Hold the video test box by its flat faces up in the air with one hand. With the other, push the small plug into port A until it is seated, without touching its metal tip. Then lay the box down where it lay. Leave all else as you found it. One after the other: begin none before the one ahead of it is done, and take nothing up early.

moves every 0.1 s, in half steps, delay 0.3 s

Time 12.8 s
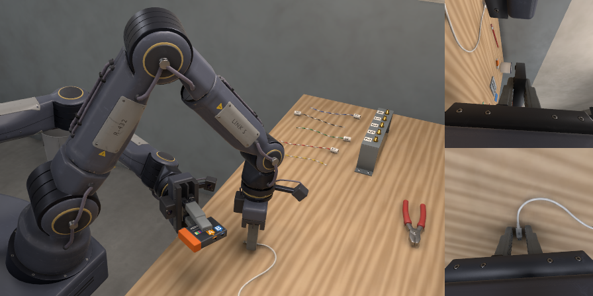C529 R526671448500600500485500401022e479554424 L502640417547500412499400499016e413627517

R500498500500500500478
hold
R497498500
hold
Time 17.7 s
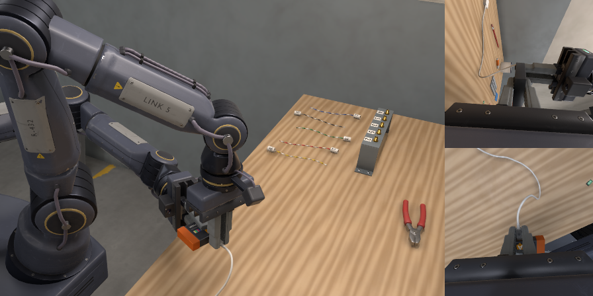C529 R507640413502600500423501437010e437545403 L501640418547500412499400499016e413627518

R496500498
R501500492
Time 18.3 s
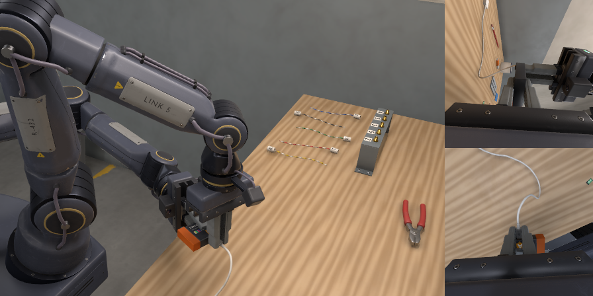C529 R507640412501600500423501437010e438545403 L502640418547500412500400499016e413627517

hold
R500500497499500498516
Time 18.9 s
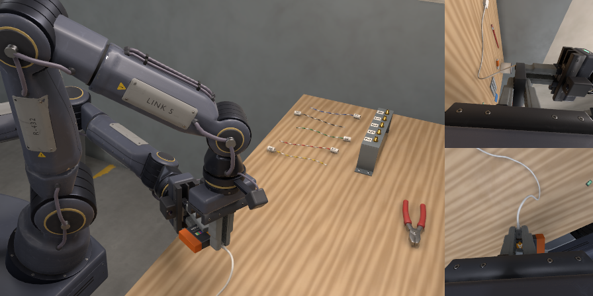C529 R507640412500600501423501436010e438545404 L502640417547500412499400499016e413627517

R492498496
R492498496502500499537
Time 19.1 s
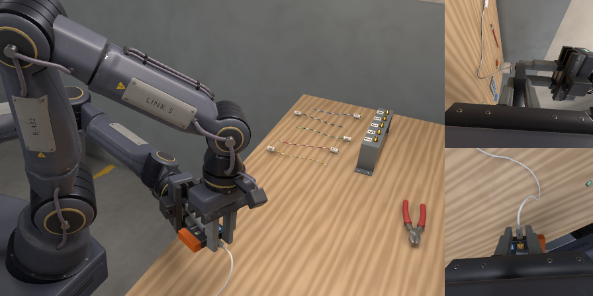C529 R507640412501600500423501436031e438545404 L502640417547500412499400499016e413627517

R490496497
R488498501500500500515
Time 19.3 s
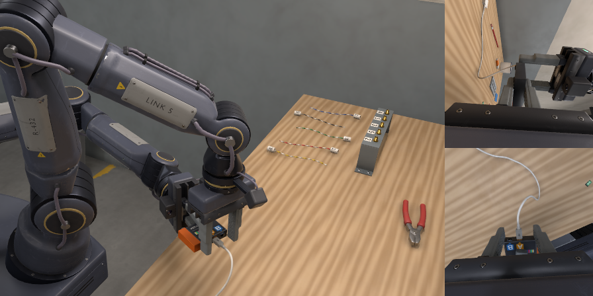C529 R507640412500600500423500436058e438545404 L502640417547500412499400499016e413627517

R479502516
R469504528500502500497
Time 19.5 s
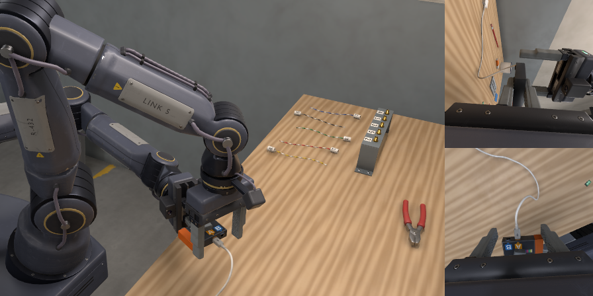C529 R507640411501600501423501436085e437545403 L502640417547500412499400499016e413627517

R468504531
R476502525
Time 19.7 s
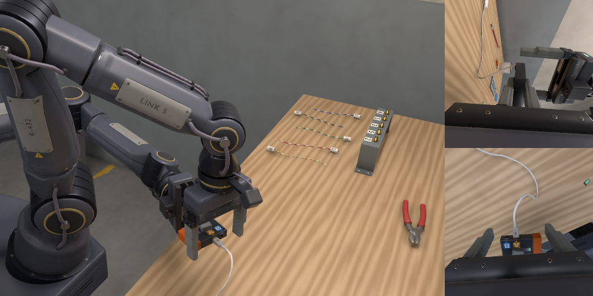C529 R505640412501600501423501436093e436545403 L502640417547500412499400499016e413627517

R488502514
R494500505
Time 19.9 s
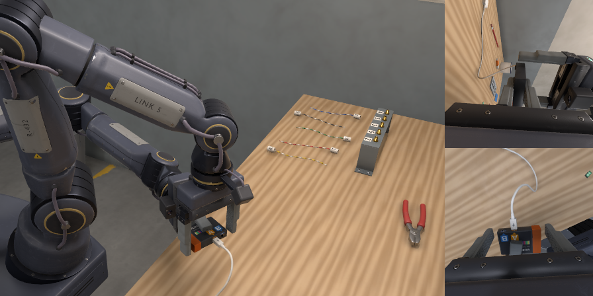C529 R502641415501600501422501437093e434545402 L502640417547500412499400499016e413627517

hold
hold
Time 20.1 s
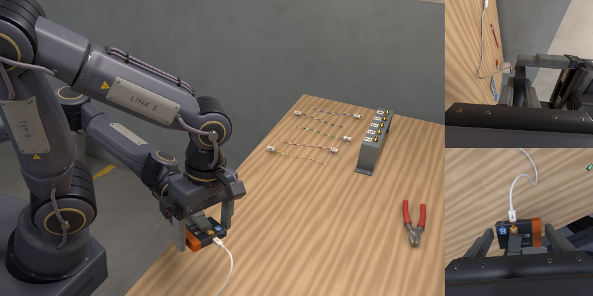C529 R500641418501600500422501437090e432545402 L502640417547500412499400499016e413627517

hold
hold
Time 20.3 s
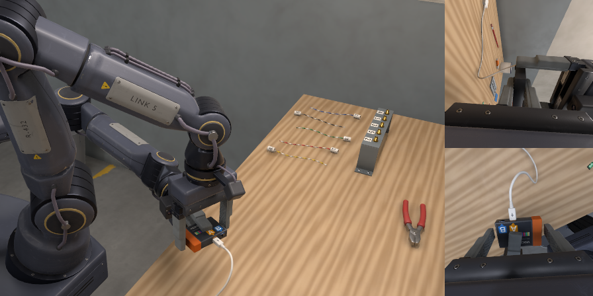C529 R500642418501600501422501437090e432545401 L502640417547500412499400499016e413627517

R499498498500500500471
hold
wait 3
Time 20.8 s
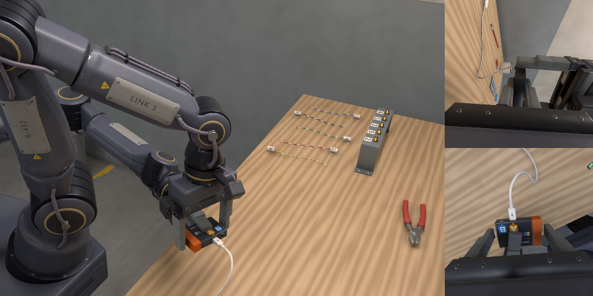C529 R500642418501600501422501437090e432545402 L502640417547500412499400499016e413627517

hold
hold
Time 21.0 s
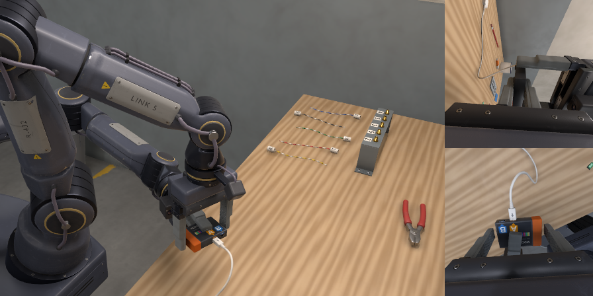C529 R500642418500600501422501437084e432545402 L502640417547500412499400499016e413627517

hold
L496498498500500500519
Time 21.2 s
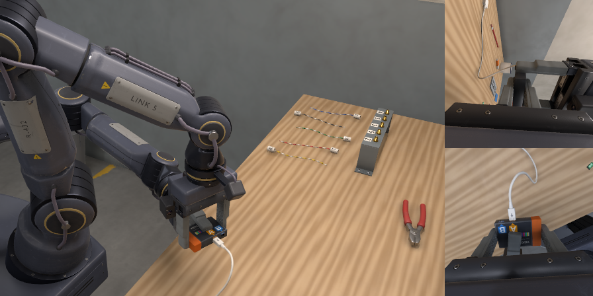C529 R500642418500600501422501437074e432545402 L502640417547500412499400499016e413627517

hold
hold
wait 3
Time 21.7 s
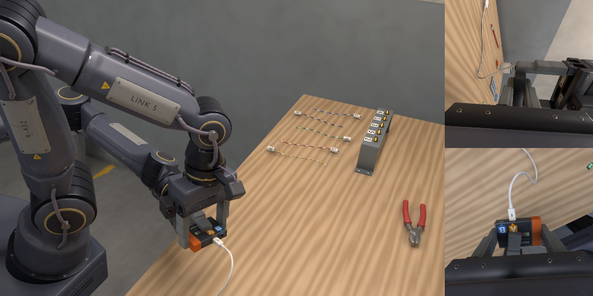C529 R500642418500600501422501437074e432545402 L502640417547500412499400499016e413627517

R496498498 L495498506
L489498518
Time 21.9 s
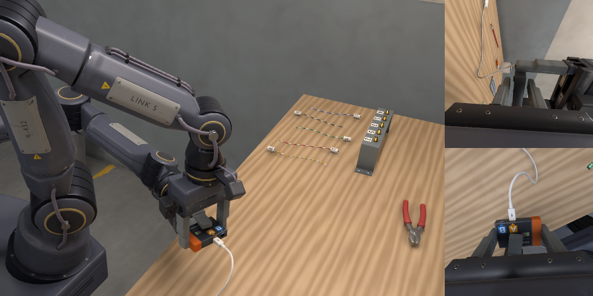C529 R500642418500600501422501437074e432545402 L502640417547500412499400499035e413627517

L477498540500500500507
L467498560
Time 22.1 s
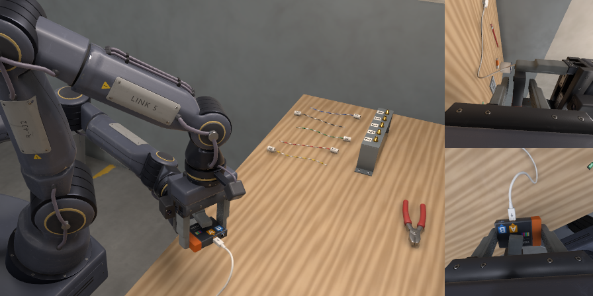C529 R500642418500600501422501437074e432545402 L502640417547500412499400499035e413627517

R504498505500506500500 L460498570500500500513
R516500511500514500500 L458500574
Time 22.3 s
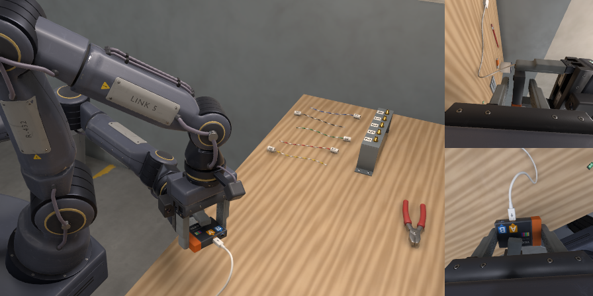C529 R500642418500600501422501437074e432545402 L501640419547500412500400499035e412626519

R532502519500528500500 L462500563502502499515
R549504529500542500500 L475498544
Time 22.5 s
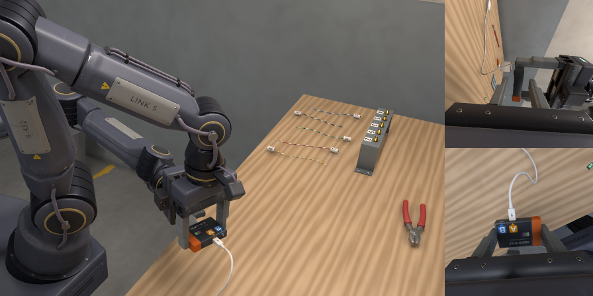C529 R500642418500600501422501437074e432545402 L497640426547500412500400500035e408626524

R560506533500550500500 L485498524
R562506536500552500500 L493500508
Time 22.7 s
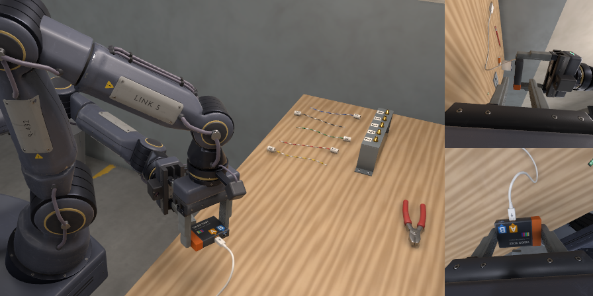C529 R501642419500600501419500441074e435545402 L493640434548500412500400500035e402625530

R559504536499554498500
R560504537500556497500
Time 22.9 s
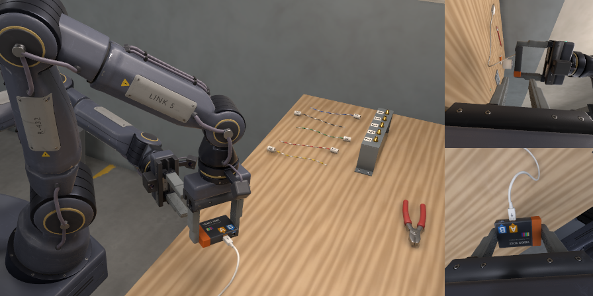C529 R507642422500600500411500455074e441545405 L490640439547500412499400499035e398624533

R560504537502554499500
R562506536500552500500
